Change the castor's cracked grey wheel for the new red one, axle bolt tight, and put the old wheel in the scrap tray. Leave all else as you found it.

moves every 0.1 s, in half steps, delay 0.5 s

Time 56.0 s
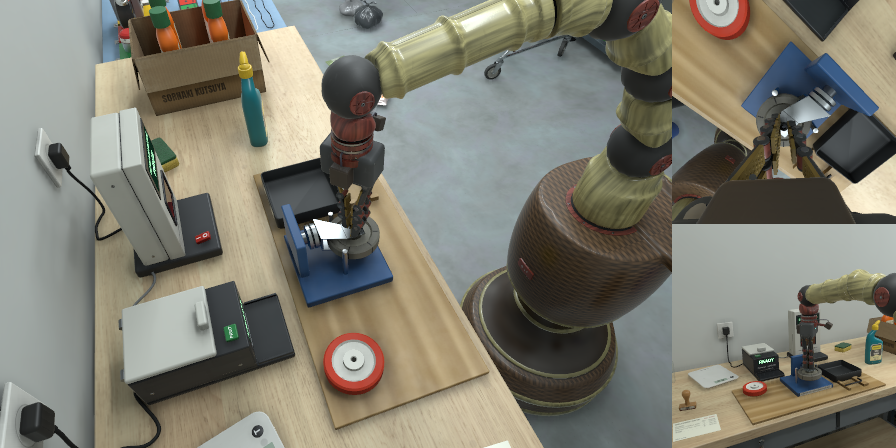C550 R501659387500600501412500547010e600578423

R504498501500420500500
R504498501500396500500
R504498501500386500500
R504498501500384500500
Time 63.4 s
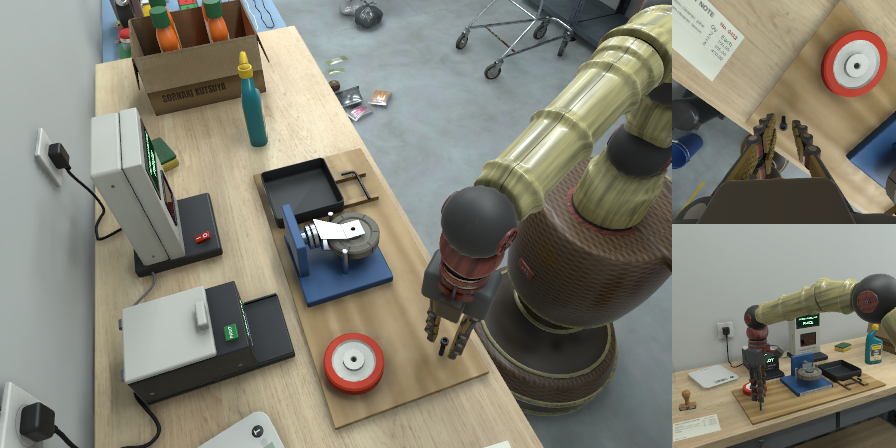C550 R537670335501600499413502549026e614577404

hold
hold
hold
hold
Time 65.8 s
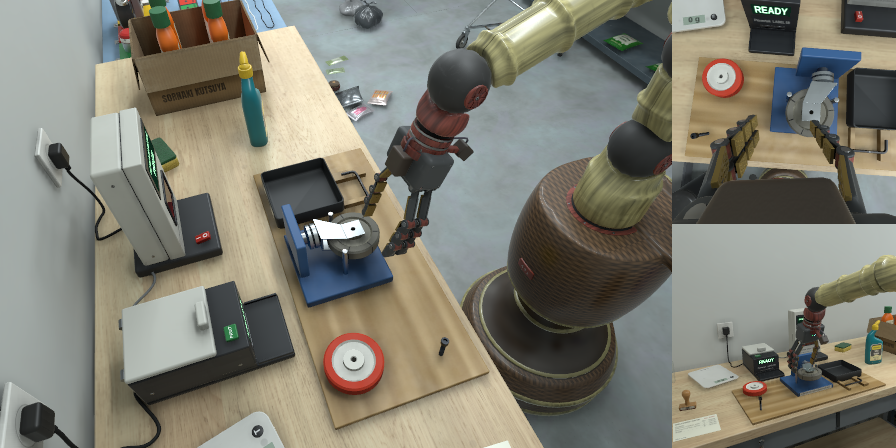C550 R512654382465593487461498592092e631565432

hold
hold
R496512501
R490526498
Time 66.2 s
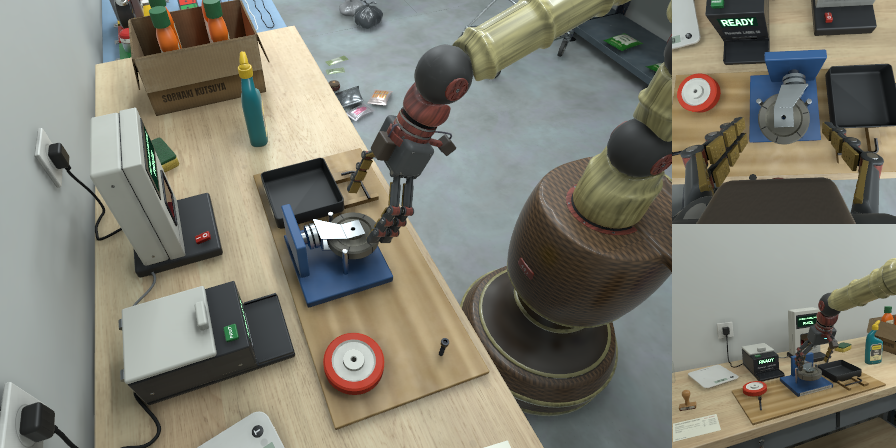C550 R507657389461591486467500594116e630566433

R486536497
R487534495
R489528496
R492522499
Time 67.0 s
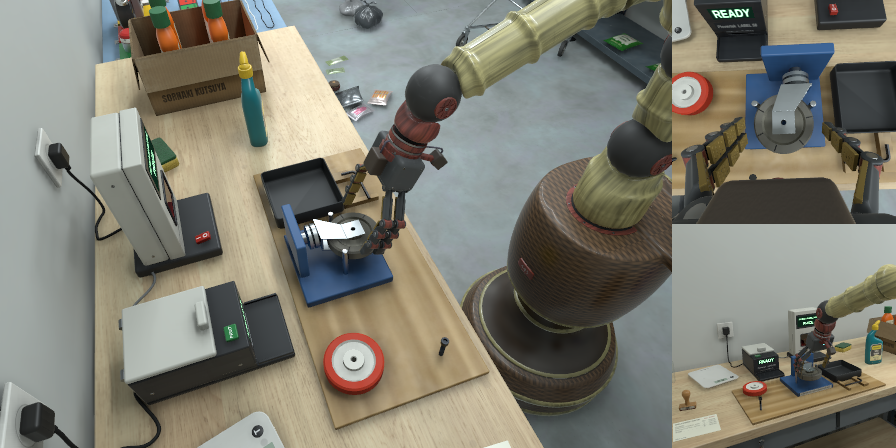C550 R504665388461591486467500594116e624568431

R501496503
hold
hold
hold
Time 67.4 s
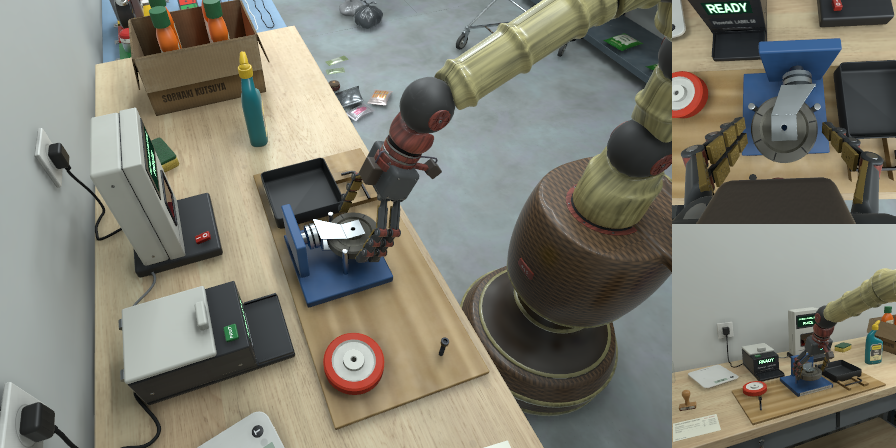C550 R503668388461591486467500594116e623569431

hold
hold
hold
hold
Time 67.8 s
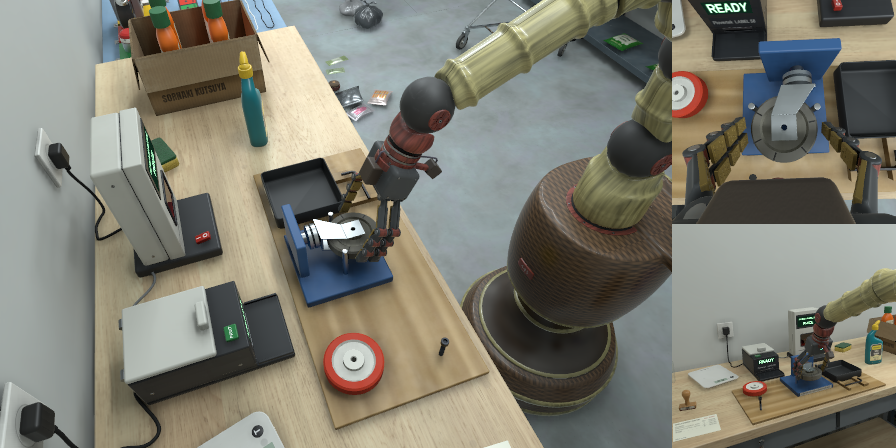C550 R503668388461591487467500594109e623569431

hold
hold
hold
R516496508
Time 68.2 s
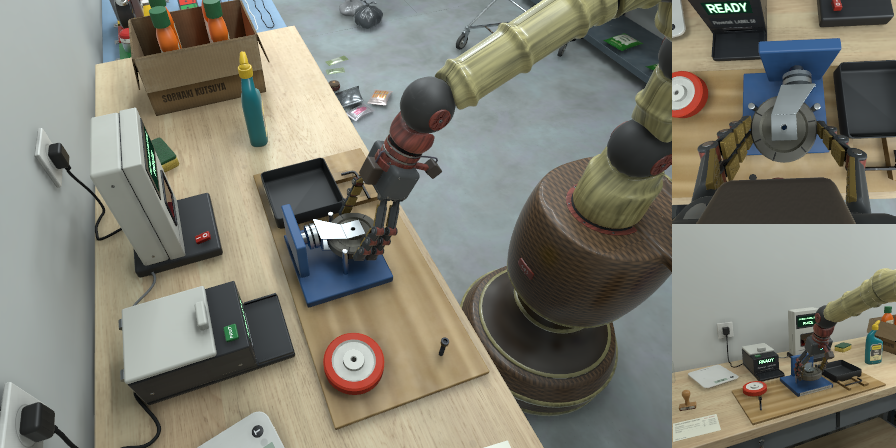C550 R503668388461591487467500594099e623569431

R535496515
R556496522
R569496527
R574494535500502500500
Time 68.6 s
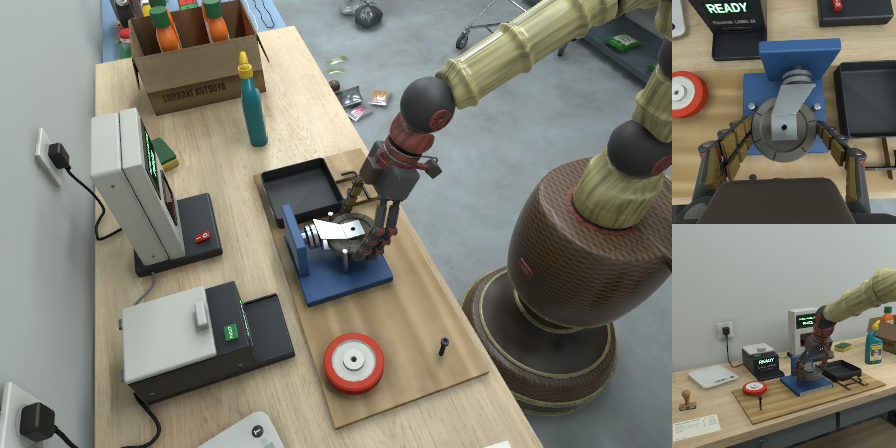C550 R503668388461591487467500594099e623569431

R568492546501506498500
R530490570499516496500
R484488590500528494500
R450486597502534494500
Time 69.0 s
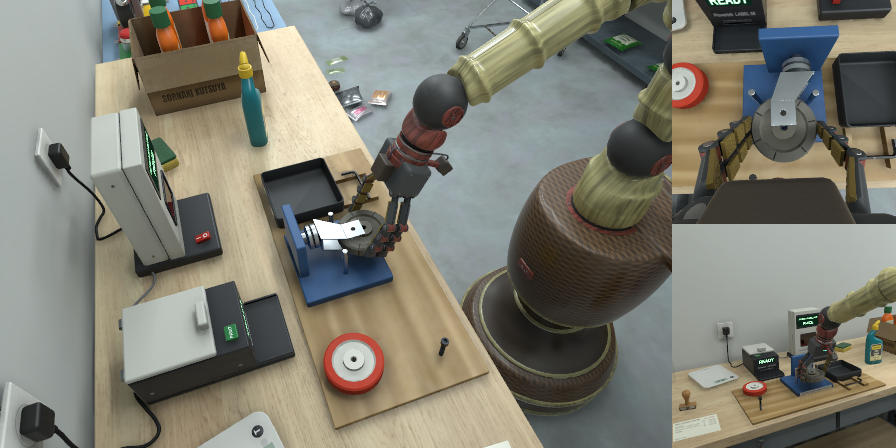C550 R511668391460591486467500594098e633566435

R435486591503536497500
R424488581503538499500
R413490569502540501500
R403494550501542503500
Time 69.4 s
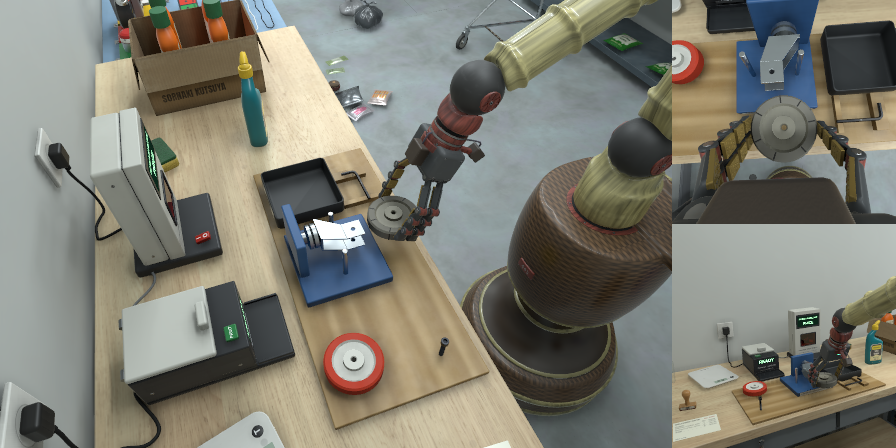C550 R522667403460591489475501597098e641564439

R397498533503542503500
R394500521502540505500
R400504513502538507500
R423516508502528507500
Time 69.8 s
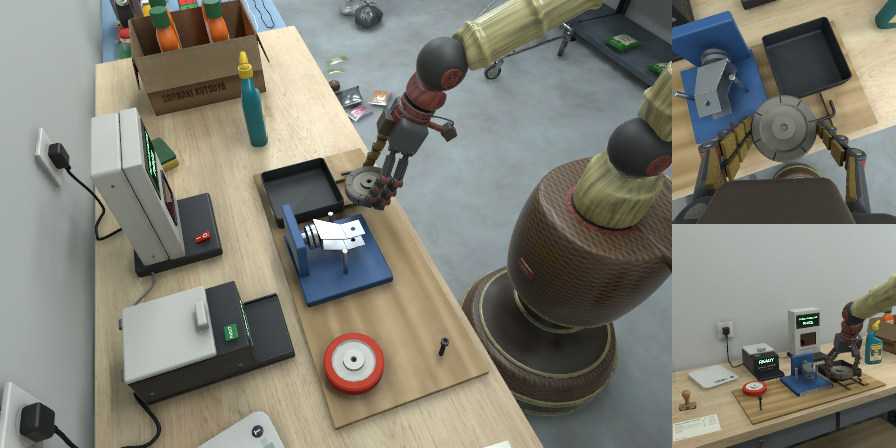C550 R507665421462593501502500600098e628566439

R451522506502518507500
R479514505501508504500
R495500502
hold
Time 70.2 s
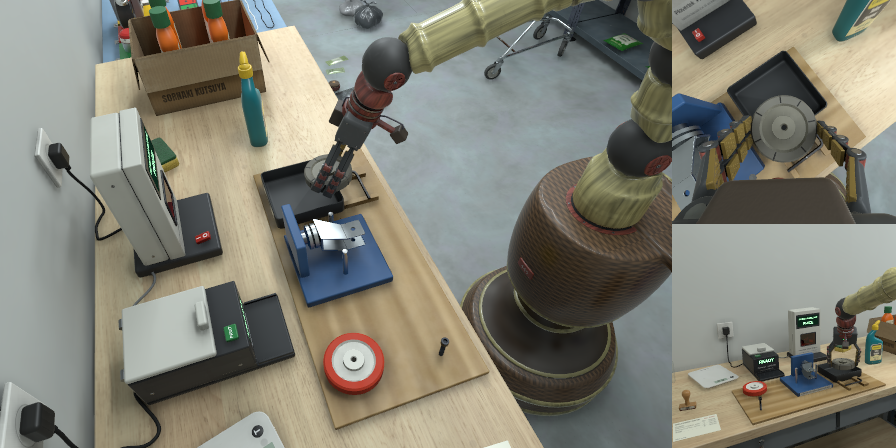C550 R485666427463592513532499595098e608574435

hold
hold
hold
R501496498
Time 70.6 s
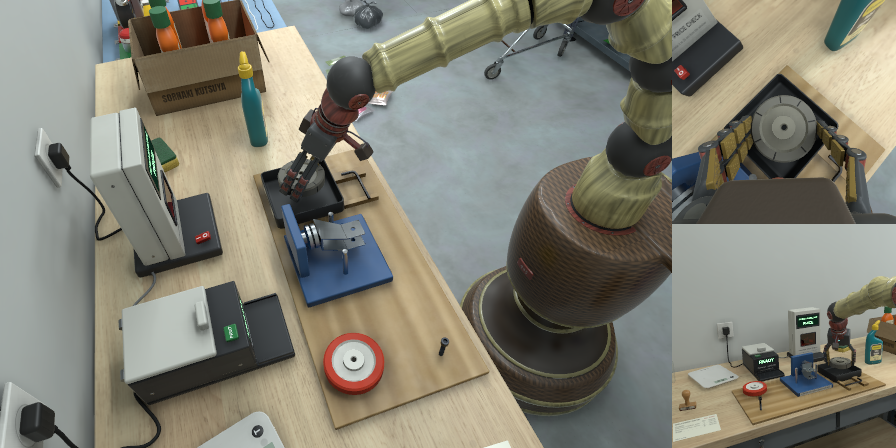C550 R476670428463591518543499590098e602577434

hold
hold
hold
R499512497
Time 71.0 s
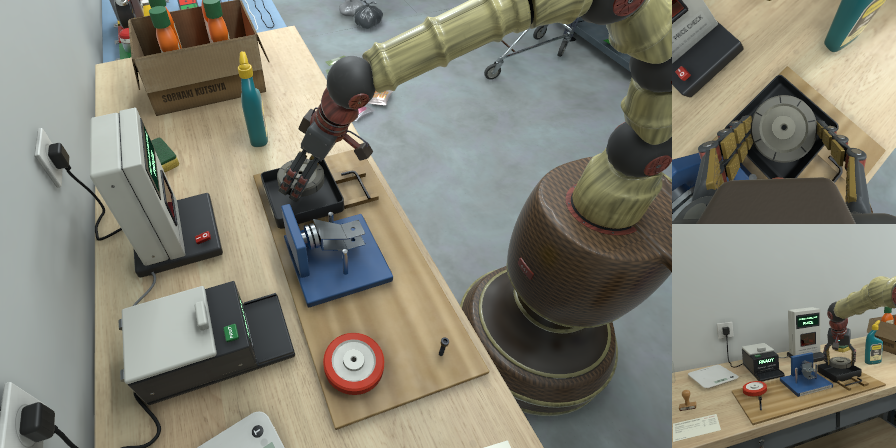C550 R476670428462591518542500591098e602578434

R498528495
R499538496
R501532498
R504522501
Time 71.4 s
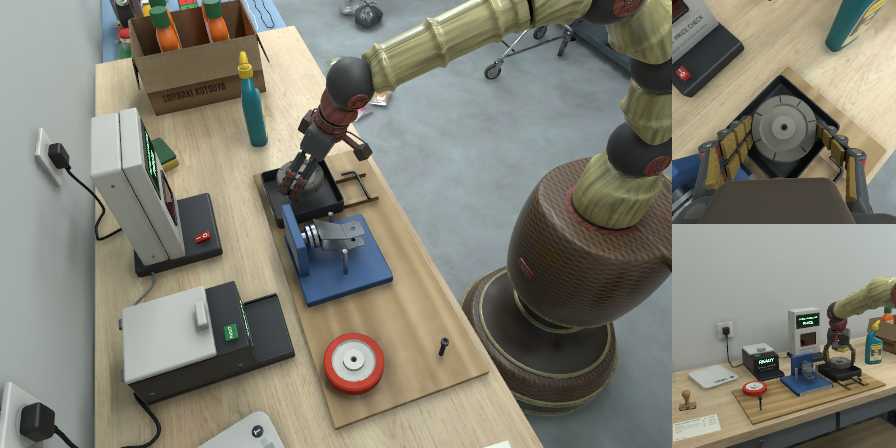C550 R475670428462591518542500591098e602578434

R504514501
R504506501
hold
hold
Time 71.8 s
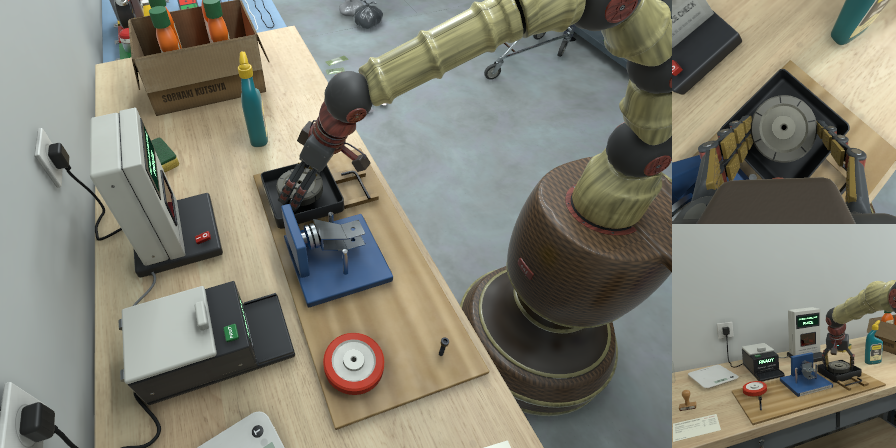C550 R475677427462591518543499591098e599580433

R502502501500502500511
hold
hold
hold
hold
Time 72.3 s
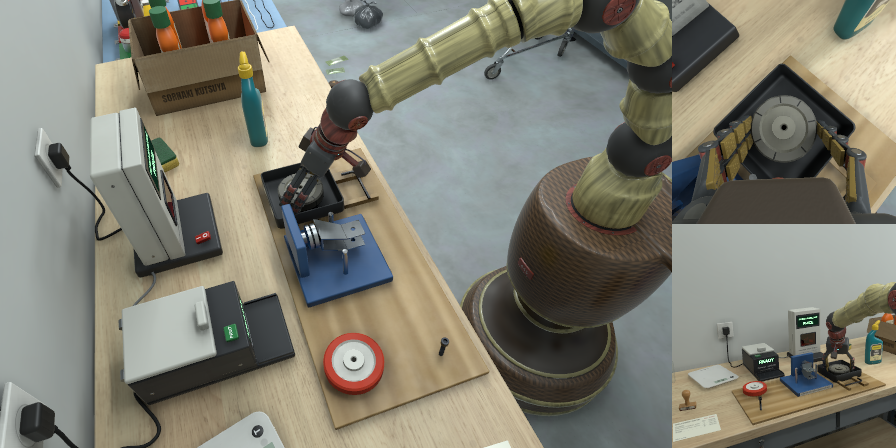C550 R475679427462591518542500591098e599580433

hold
R502494501
hold
hold
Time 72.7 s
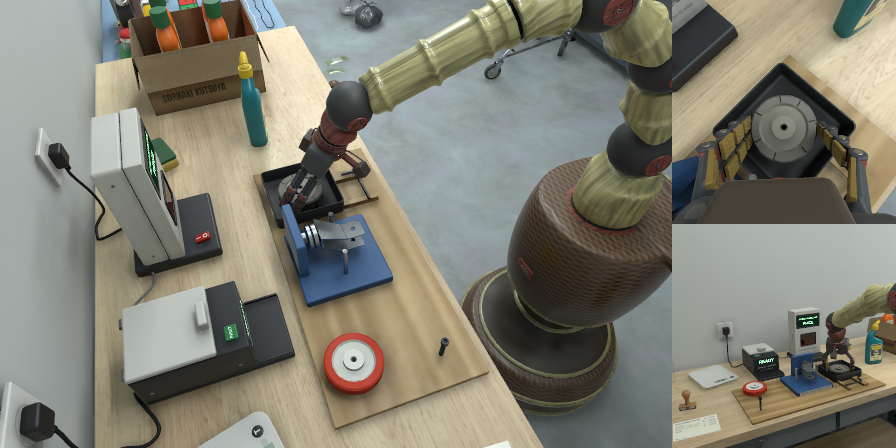C550 R475680427462591519543499590106e598581433

hold
hold
hold
R504496501
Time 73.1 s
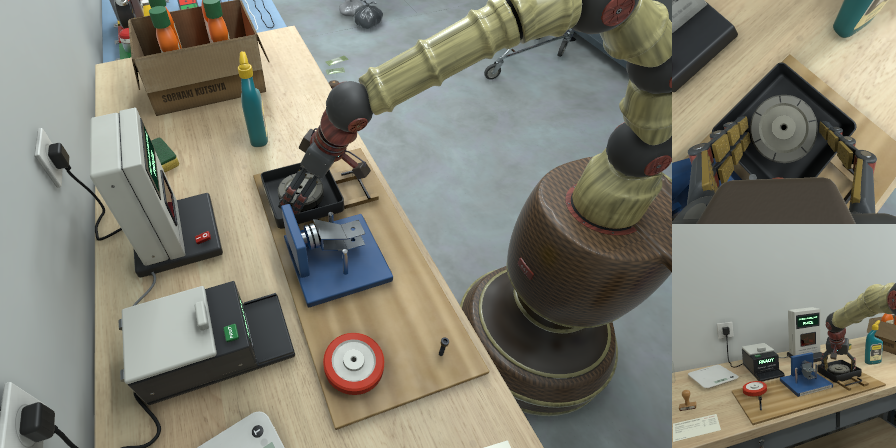C550 R475680427462591519543500590110e598581433

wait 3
R504472499
R507446498
R510424497500498500500
R513420492499496497506
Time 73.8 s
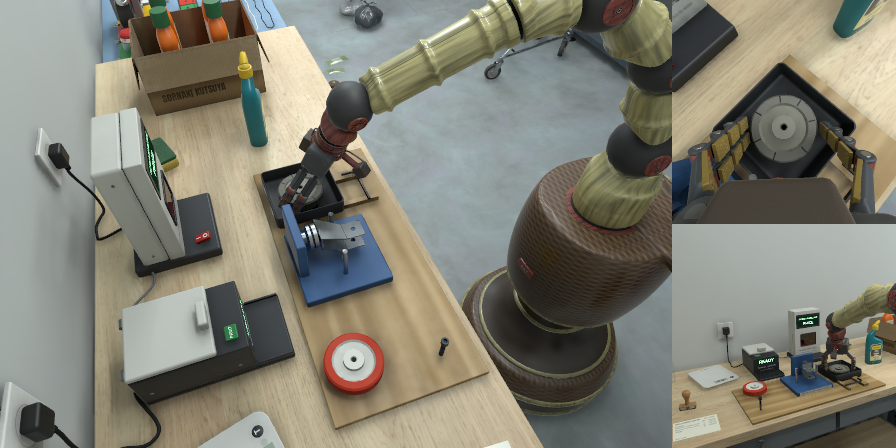C550 R475680427462591519543500590110e599581433

R527418473499488497500
R541424451499478496500
R552438434499470496500
R555454420498466493500
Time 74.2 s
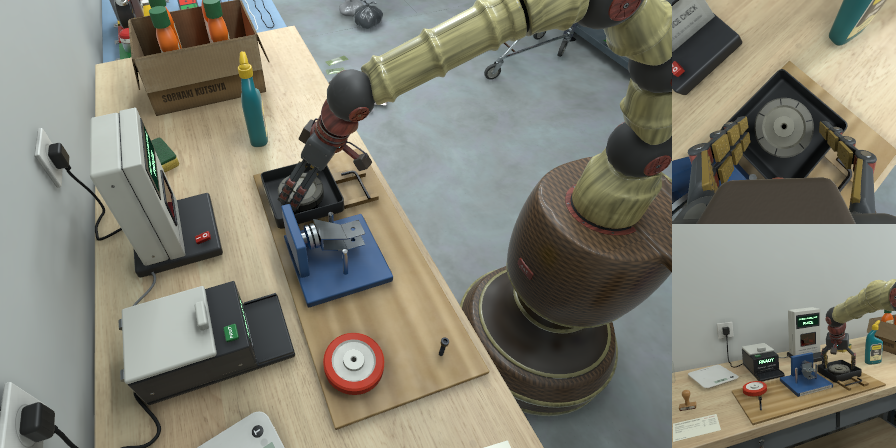C550 R476670427462591518543500590110e602578433

R553472413498464493500
R549482407499464496500
R546492404499466497500
R544494401497466497500
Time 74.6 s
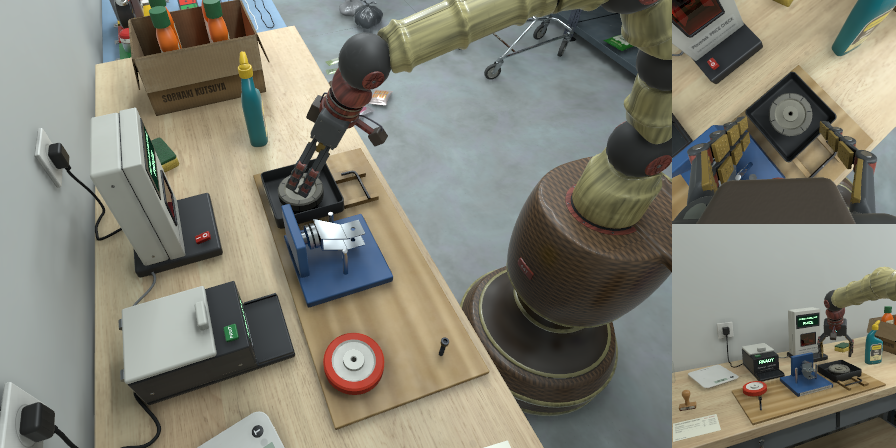C550 R484655417462592512528499596115e611572433

R542496402496466499500
R542498402496466499500
R540500402497466501500
R536504400497468501500
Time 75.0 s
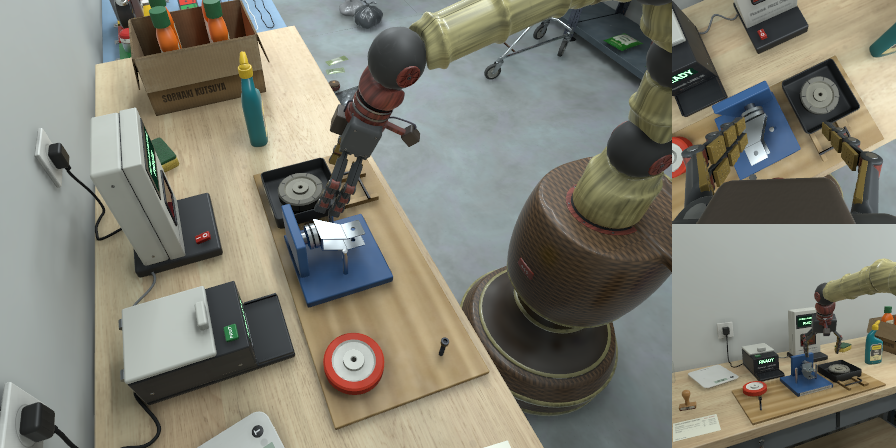C550 R494651397463593502502499600116e618569430

R532510399497468501500
R523518400497468503500
R515528401497472503500
R507536405495474502500
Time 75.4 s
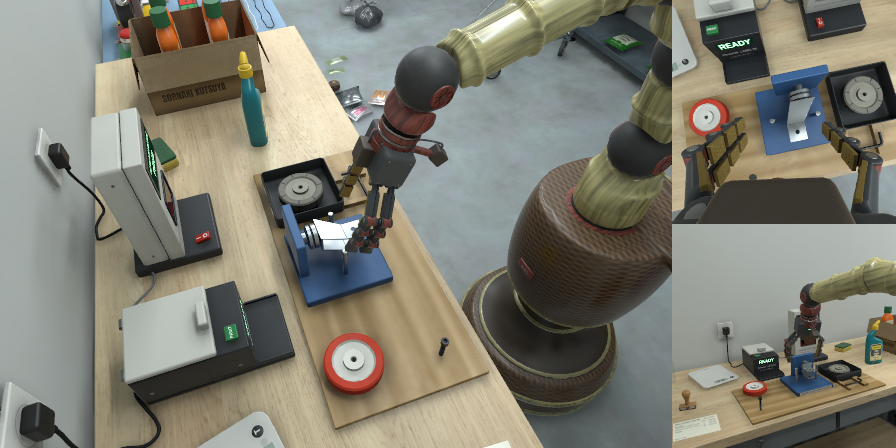C550 R503651375464593492477500597116e621568426

R499544408497476503500
R496546418496480505500
R492544440497486503500
R491536467
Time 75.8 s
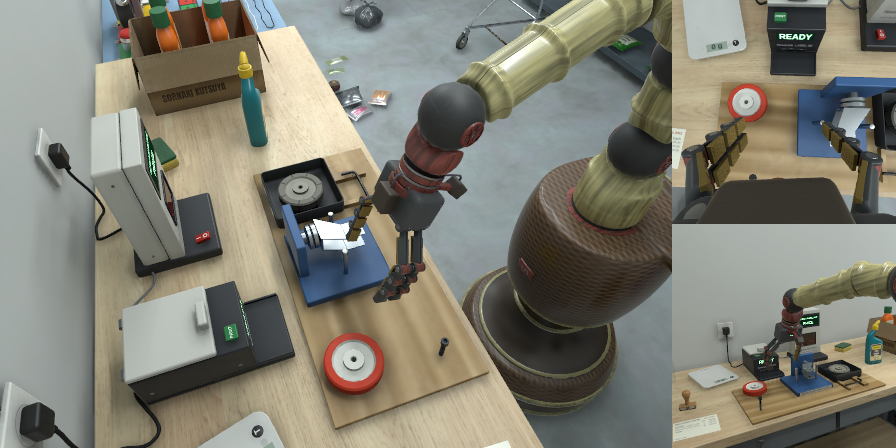C550 R508655353465592483456500590116e620570419

R494522487497498501500
hold
hold
hold
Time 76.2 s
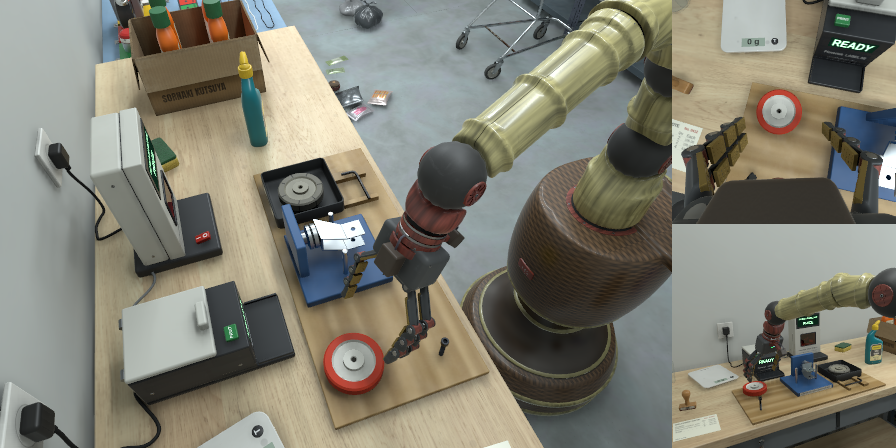C550 R507665335466591477443500582116e614576411

hold
hold
R499498502
hold
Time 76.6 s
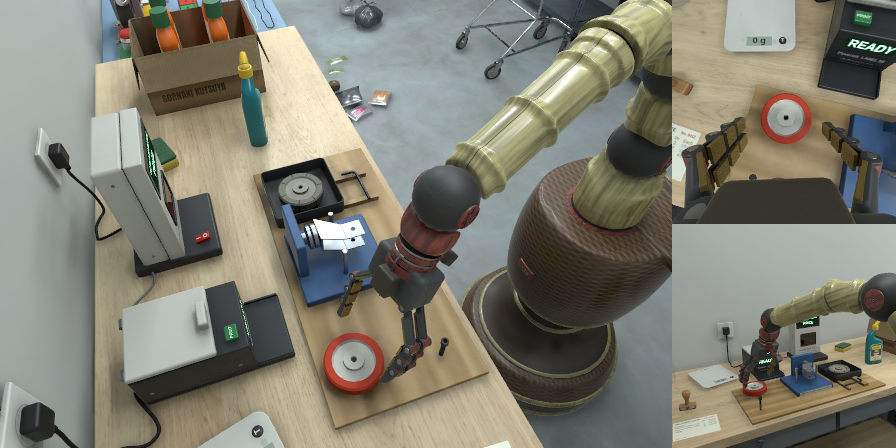C550 R506668333466591476442500582116e612577410

R501496504
hold
hold
hold
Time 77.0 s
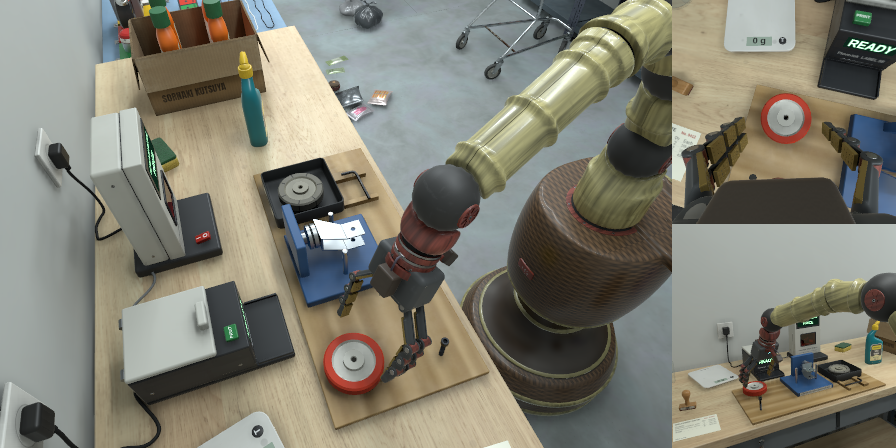C550 R506668333466591476442500582116e612577410

R496514501
R487530500
R484540496
R485536495
R489534494
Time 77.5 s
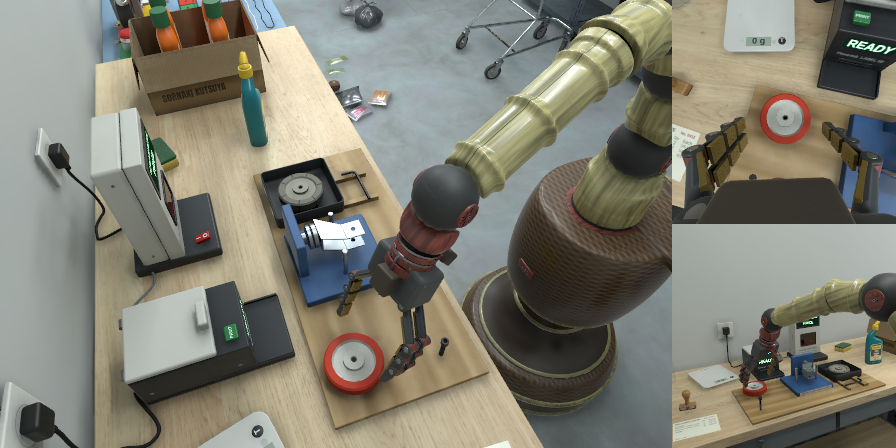C550 R506668333466591476442500582116e612577410

R491526495
R496514499
R499502502
hold
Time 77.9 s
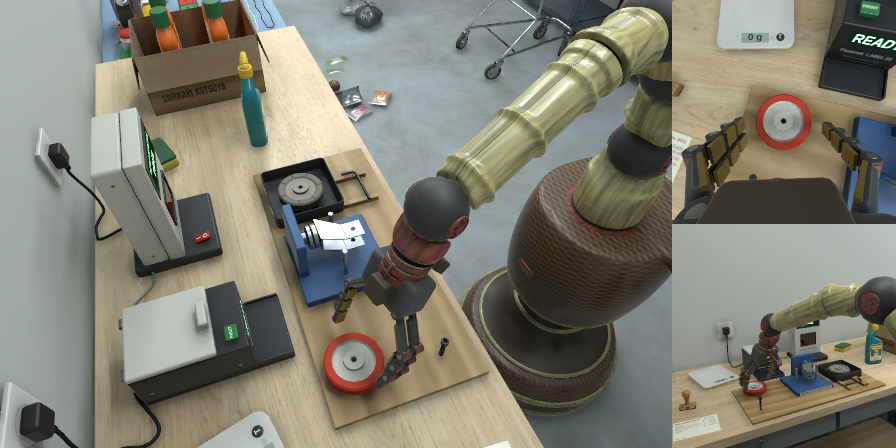C550 R503675332466591476442500582116e608581407

R501494503499498502473
hold
R501496503500500500500
hold
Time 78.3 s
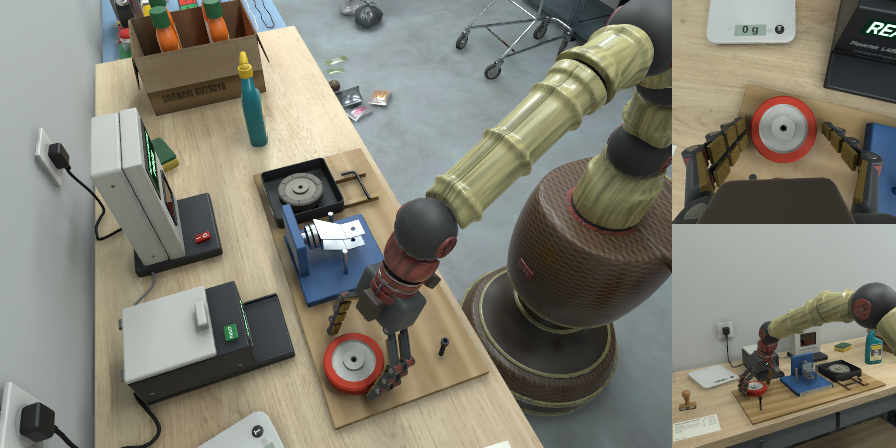C550 R501681331466591476442500582116e606583406

hold
hold
hold
hold
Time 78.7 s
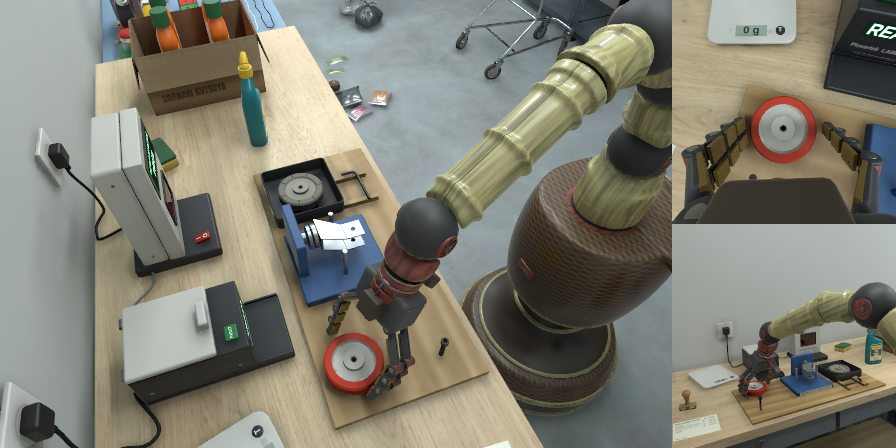C550 R501681331466591476442500581115e606583406

hold
hold
hold
hold
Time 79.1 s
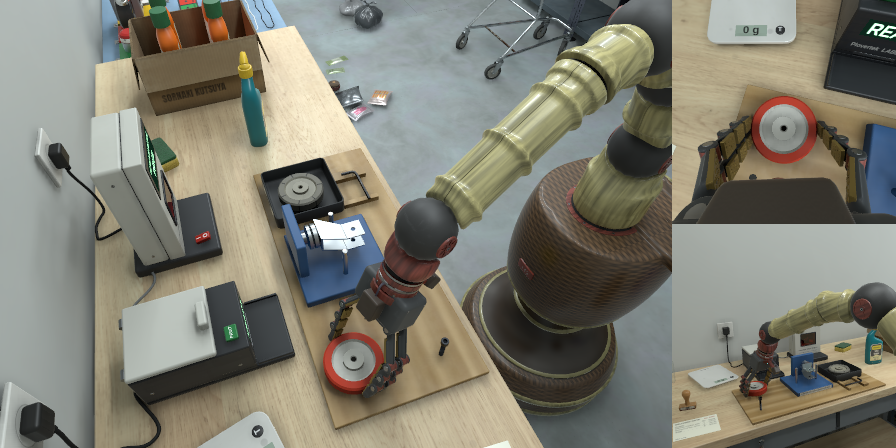C550 R501681331466591476442500581099e606583406

hold
hold
hold
hold
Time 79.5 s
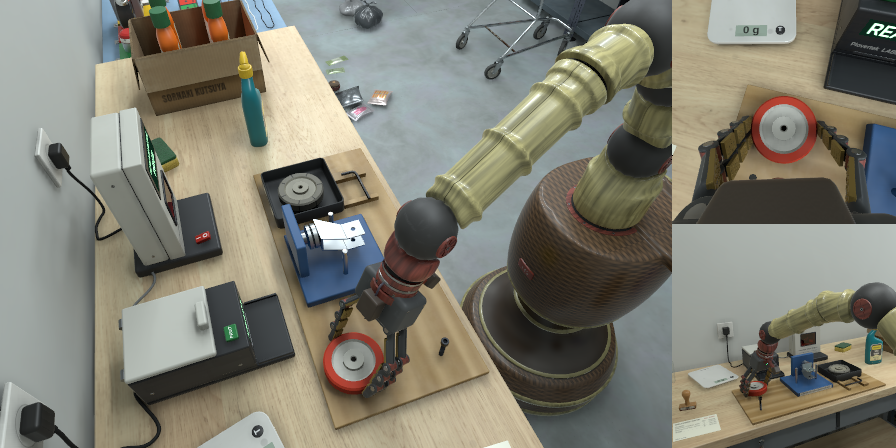C550 R501681331466591476442500581098e606583406

R502472505
R507450511
R518438526500504500500
R532450546500506500500
R545466563500508500500
R553482577501510498500
R555490582501510498500
R557492584501510498500
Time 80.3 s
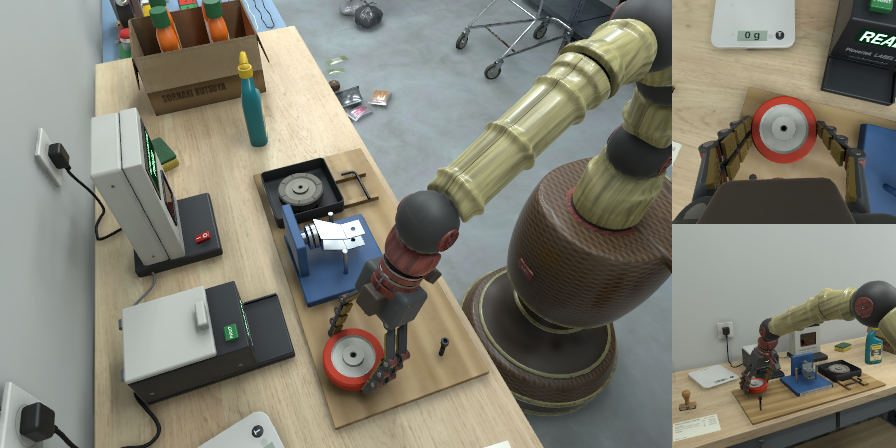C550 R502674332466591476442500581098e609579409

R557492582501510498500
R557490584501510498500
R552490585503510499500
R545490587503512499500
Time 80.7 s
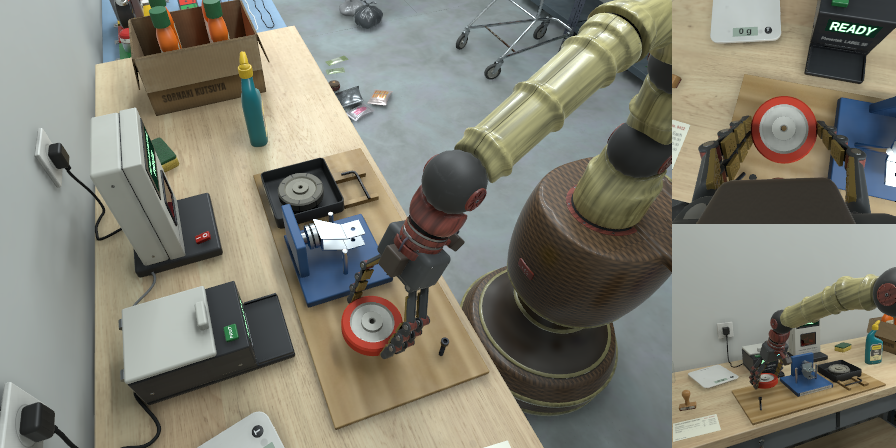C550 R512668346464591478447500585098e622571419

R528494593501512498500
R510498597501512498500
R485500595501512498500
R467500584502512501500
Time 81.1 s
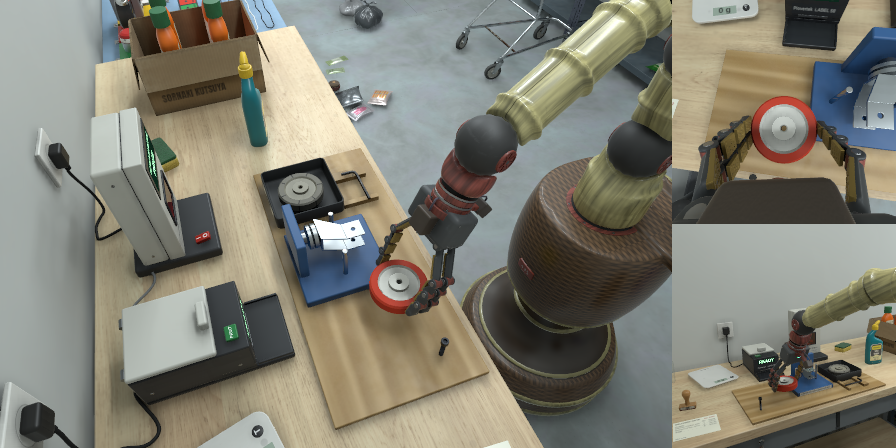C550 R524667364463591480454501589098e636566430

R460500558502508501500
R462498533502506501500
R476496515
hold
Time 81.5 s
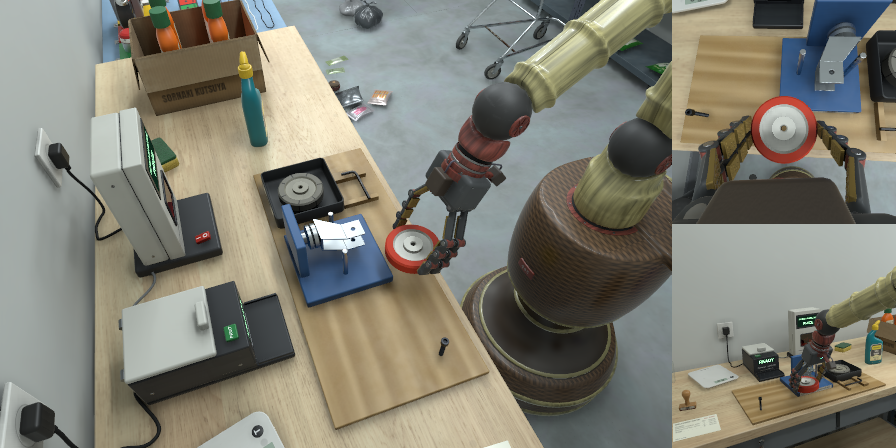C550 R529667383462591483462501592098e643564437

hold
R502494501
R498496499
R481498493
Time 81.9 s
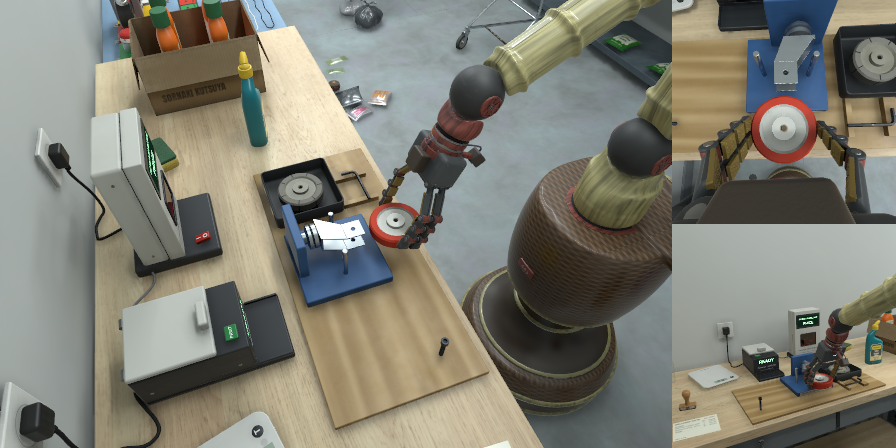C550 R521668394461591486467500594098e639564437

R462496488497500501500
R450498484
R449496483
R450496484
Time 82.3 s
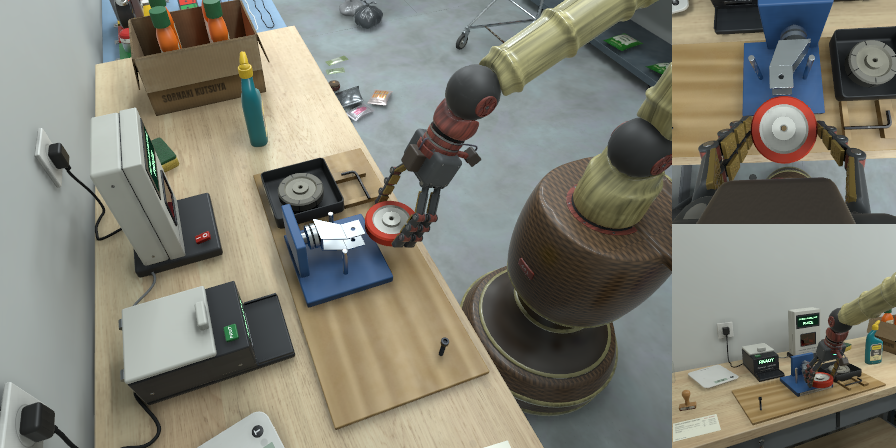C550 R521667394461591486467500594098e639564437

R456494486
R469496491
R481496495
R492496499
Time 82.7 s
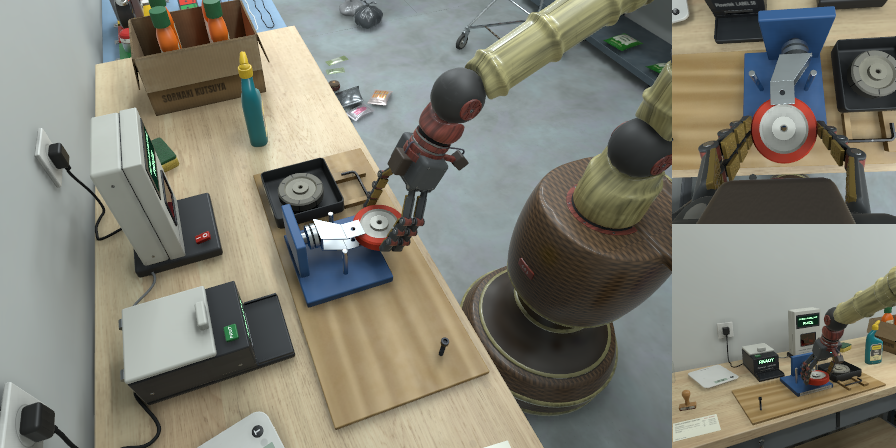C550 R512668391461591485467501594098e630566434

hold
hold
R501496503500500500516
hold
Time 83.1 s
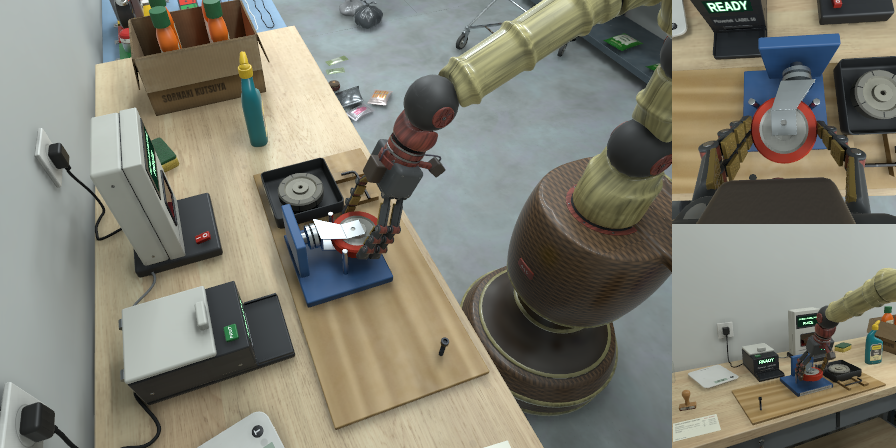C550 R503668388461591485467501594098e623569431

hold
hold
hold
hold
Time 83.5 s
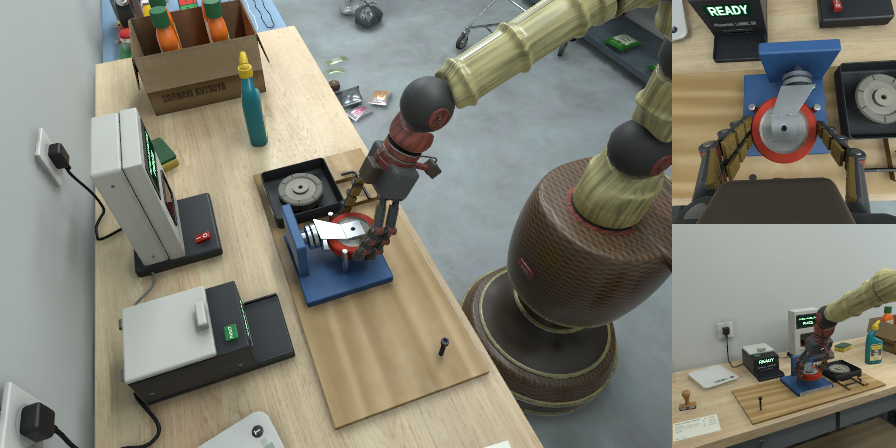C550 R503668387460591485467501594098e623569431

hold
hold
hold
hold
